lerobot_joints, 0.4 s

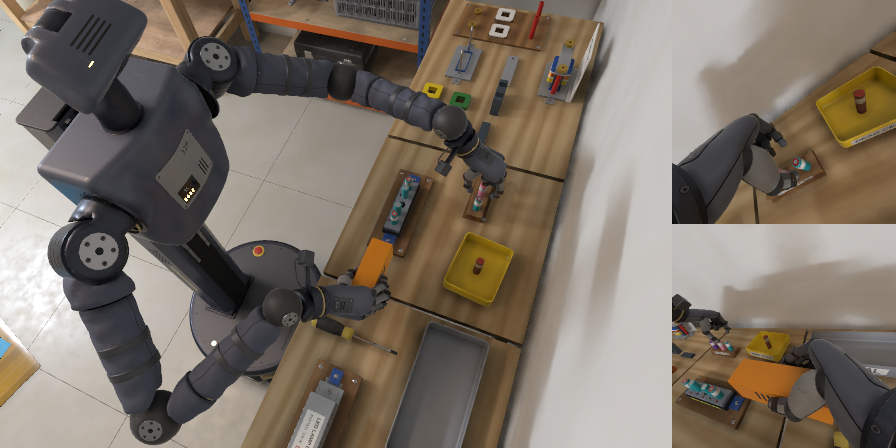R joints 33 41 -49 121 34 -51 84, 504 -29 161, 4 74 -67, 100 -5 0, 41, tips 15 15 124, 21 71 125, 4 71 126, -13 71 122, -28 92 108. L joints 50 37 -42 77 42 -66 22, 681 284 105, 0 -1 -100, -100 5 0, 25, tips 15 -19 124, 15 -74 126, 7 -44 74, -10 -40 66, -22 -40 59. Torso joints 713. Base. Camera 668 -363 1080, -27 41 -87, 93 35 -12
{"right_j1.pos": 33.5, "right_j2.pos": 40.9, "right_j3.pos": -49.2, "right_j4.pos": 121.0, "right_j5.pos": 34.0, "right_j6.pos": -51.3, "right_j7.pos": 84.0, "right_grip.pos": 43, "right_thumb_x.pos": 15.1, "right_thumb_y.pos": 15.2, "right_thumb_z.pos": 124.3, "right_index_x.pos": 21.2, "right_index_y.pos": 70.9, "right_index_z.pos": 125.4, "right_middle_x.pos": 4.0, "right_middle_y.pos": 71.4, "right_middle_z.pos": 125.5, "right_ring_x.pos": -12.7, "right_ring_y.pos": 71.4, "right_ring_z.pos": 122.0, "right_little_x.pos": -27.8, "right_little_y.pos": 91.9, "right_little_z.pos": 108.3, "left_j1.pos": 50.4, "left_j2.pos": 36.7, "left_j3.pos": -41.9, "left_j4.pos": 76.6, "left_j5.pos": 42.1, "left_j6.pos": -66.3, "left_j7.pos": 21.8, "left_grip.pos": 26, "left_thumb_x.pos": 15.4, "left_thumb_y.pos": -19.1, "left_thumb_z.pos": 124.0, "left_index_x.pos": 15.2, "left_index_y.pos": -74.4, "left_index_z.pos": 125.7, "left_middle_x.pos": 6.7, "left_middle_y.pos": -43.7, "left_middle_z.pos": 73.6, "left_ring_x.pos": -9.9, "left_ring_y.pos": -40.2, "left_ring_z.pos": 65.8, "left_little_x.pos": -21.5, "left_little_y.pos": -39.6, "left_little_z.pos": 59.0, "t1.pos": 713.4, "forward.pos": 0.0, "left.pos": 0.0, "turn_left.pos": 0.0}

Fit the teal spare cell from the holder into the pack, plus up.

{"right_j1.pos": 33.5, "right_j2.pos": 40.9, "right_j3.pos": -49.2, "right_j4.pos": 121.1, "right_j5.pos": 34.0, "right_j6.pos": -51.3, "right_j7.pos": 84.0, "right_grip.pos": 27, "right_thumb_x.pos": 19.0, "right_thumb_y.pos": 65.1, "right_thumb_z.pos": 104.3, "right_index_x.pos": 20.3, "right_index_y.pos": 44.8, "right_index_z.pos": 116.3, "right_middle_x.pos": 4.5, "right_middle_y.pos": 58.4, "right_middle_z.pos": 121.5, "right_ring_x.pos": -11.6, "right_ring_y.pos": 64.2, "right_ring_z.pos": 119.8, "right_little_x.pos": -28.3, "right_little_y.pos": 91.2, "right_little_z.pos": 108.8, "left_j1.pos": 49.8, "left_j2.pos": 36.6, "left_j3.pos": -42.3, "left_j4.pos": 76.1, "left_j5.pos": 41.2, "left_j6.pos": -65.6, "left_j7.pos": 21.5, "left_grip.pos": 26, "left_thumb_x.pos": 14.8, "left_thumb_y.pos": -19.2, "left_thumb_z.pos": 123.9, "left_index_x.pos": 15.2, "left_index_y.pos": -74.5, "left_index_z.pos": 125.7, "left_middle_x.pos": 6.7, "left_middle_y.pos": -43.7, "left_middle_z.pos": 73.7, "left_ring_x.pos": -9.9, "left_ring_y.pos": -40.1, "left_ring_z.pos": 65.7, "left_little_x.pos": -21.0, "left_little_y.pos": -39.7, "left_little_z.pos": 58.5, "t1.pos": 713.5, "forward.pos": -0.2, "left.pos": 0.0, "turn_left.pos": 0.0}
